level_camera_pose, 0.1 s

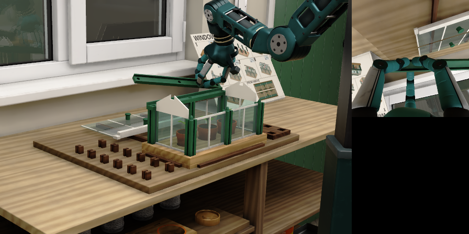R 94 334 1707, -41 86 31, -91 -40 -8, 17, tips 0 -11 149, 11 6 149, -24 14 153. Base. Camera 1380, 1 25 97, 100 -3 0
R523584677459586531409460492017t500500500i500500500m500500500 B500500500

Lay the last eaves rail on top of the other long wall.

R518577675451577542417445504003t500504498i491495494m521488490
